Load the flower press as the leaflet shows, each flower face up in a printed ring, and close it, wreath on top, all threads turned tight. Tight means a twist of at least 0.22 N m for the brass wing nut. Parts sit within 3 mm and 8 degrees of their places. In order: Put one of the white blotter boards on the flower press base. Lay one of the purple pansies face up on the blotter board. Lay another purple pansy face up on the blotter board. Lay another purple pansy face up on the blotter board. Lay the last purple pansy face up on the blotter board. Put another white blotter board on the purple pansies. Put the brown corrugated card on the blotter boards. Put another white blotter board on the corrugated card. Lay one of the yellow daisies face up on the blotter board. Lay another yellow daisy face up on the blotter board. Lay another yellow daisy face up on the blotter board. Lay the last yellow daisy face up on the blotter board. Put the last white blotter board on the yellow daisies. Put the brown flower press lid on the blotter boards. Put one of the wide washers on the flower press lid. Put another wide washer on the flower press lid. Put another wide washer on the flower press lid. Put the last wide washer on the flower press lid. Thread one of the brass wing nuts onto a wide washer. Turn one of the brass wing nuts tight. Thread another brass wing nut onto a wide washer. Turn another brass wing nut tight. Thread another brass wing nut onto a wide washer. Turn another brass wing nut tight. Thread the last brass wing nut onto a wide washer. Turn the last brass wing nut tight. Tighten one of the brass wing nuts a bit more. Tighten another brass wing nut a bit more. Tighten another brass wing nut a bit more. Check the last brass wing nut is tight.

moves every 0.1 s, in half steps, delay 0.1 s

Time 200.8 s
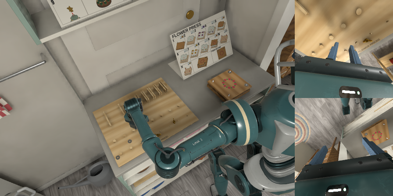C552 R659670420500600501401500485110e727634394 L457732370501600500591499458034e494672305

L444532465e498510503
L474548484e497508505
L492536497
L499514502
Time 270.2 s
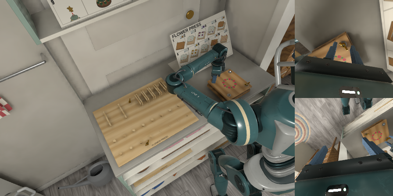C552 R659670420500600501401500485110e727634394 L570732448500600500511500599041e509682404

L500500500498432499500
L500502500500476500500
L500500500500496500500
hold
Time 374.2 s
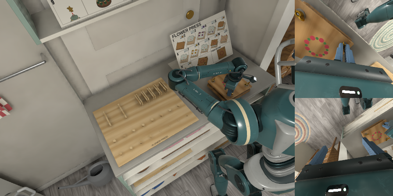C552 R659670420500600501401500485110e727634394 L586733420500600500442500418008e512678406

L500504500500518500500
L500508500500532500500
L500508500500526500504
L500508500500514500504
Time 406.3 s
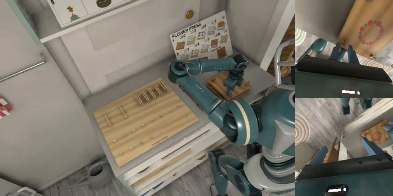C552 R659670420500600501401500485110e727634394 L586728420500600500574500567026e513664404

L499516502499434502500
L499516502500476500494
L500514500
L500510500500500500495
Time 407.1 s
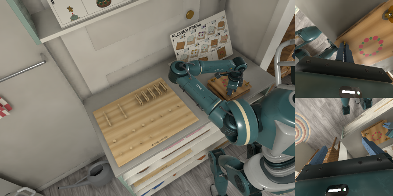C552 R659670420500600501401500485110e727634394 L586732420500600500539500592004e513665405

L500504500
L500510500
L500510500500502500504
Le500498500
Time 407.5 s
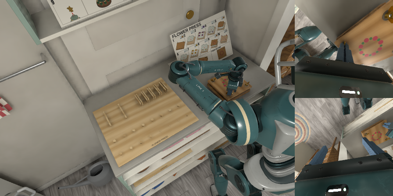C552 R659670420500600501401500485110e727634394 L586732420500600500538500593003e513665405

hold
hold
hold
hold
L500510500498522499500
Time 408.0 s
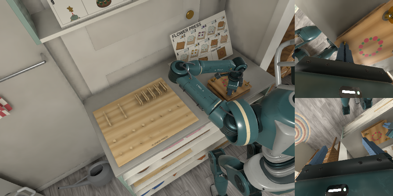C552 R659670420500600501401500485110e727634394 L586732420500600500537500593003e513664404

L500510500498536499500
L500510500500528500504
L500510500500514500504
L500500500500498500500
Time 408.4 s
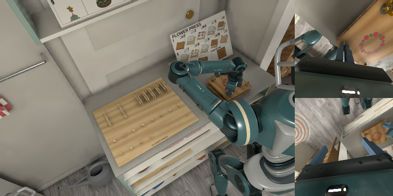C552 R659670420500600501401500485110e727634394 L586732420500600500550500586006e513665404

L500500500500496500504
hold
hold
hold
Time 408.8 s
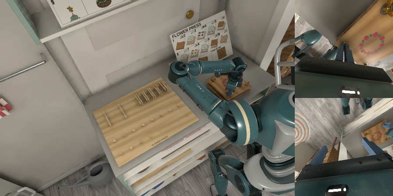C552 R659670420500600501401500485110e727634394 L586732420500600500548500588005e513665404

hold
hold
L500500500500504500511
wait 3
L500496500500500500524
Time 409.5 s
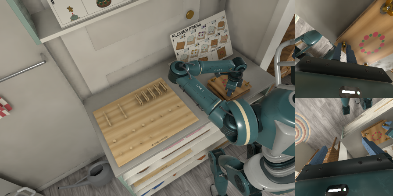C552 R659670420500600501401500485110e727634394 L586732420500600500550500587016e513665404

L501474498
L503450492500500500540
L511438471500500500540
L522432449500500500540
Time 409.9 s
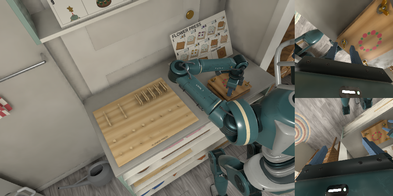C552 R659670420500600500401500485110e727634394 L586727419500600500550500587043e513662404

L526430435499500502540
L529430428497500500540
L529432428498500499540
L528436434
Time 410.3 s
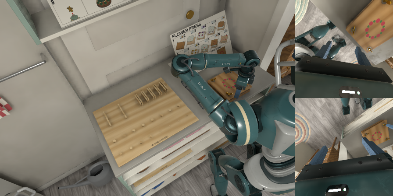C552 R659670420500600500401500485110e727634394 L591711406500600500550500587079e516652402

L516462460
L506488485
hold
hold
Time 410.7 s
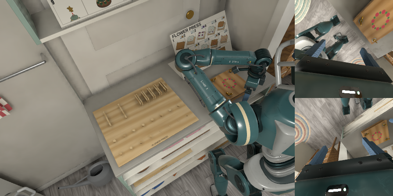C552 R659670420500600501401500485110e727634394 L595702397501600500550500587110e520645401

hold
hold
hold
hold
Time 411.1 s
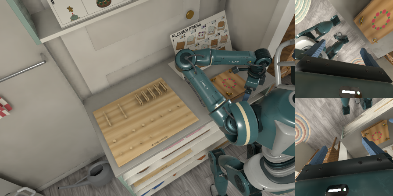C552 R659670420500600501401500485110e727634394 L595703397501600500550500587110e520646401

hold
hold
hold
hold
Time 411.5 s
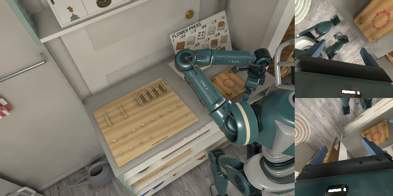C552 R659670420500600501401500485110e727634394 L595703397501600500550500587110e520646401

done
